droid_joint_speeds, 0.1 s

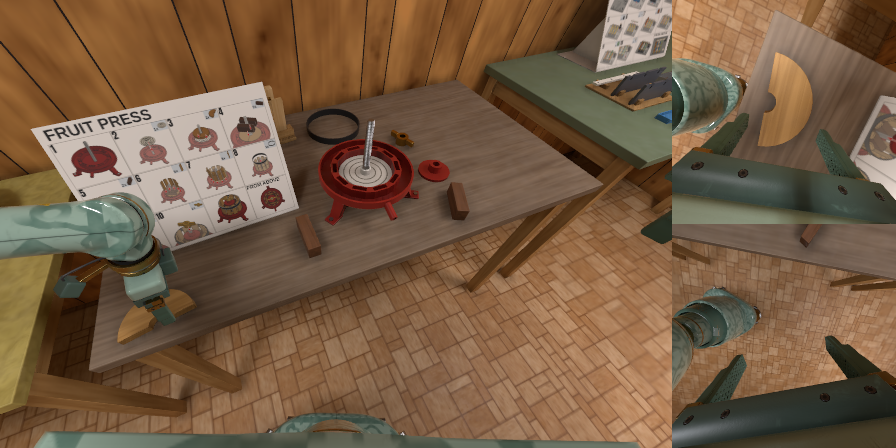R joints 120 80 -85 122 -126 139 127, 365 -370 324, 1 1 -100, 70 -71 0, 110. L joints 96 67 -117 123 99 -91 30, 356 340 46, -9 16 -98, 84 54 1, 94. Torso joints 298. Base. Camera 156 1 546, 60 1 -80, 1 -100 0

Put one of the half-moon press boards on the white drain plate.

[0.00, 0.00, 0.00, 0.00, 0.00, 0.00, 0.00, 0.00, -0.08, -0.01, -0.01, -0.07, -0.10, 0.09, -0.06, 0.15, 0.000, 0.000, 0.000, 0.00]
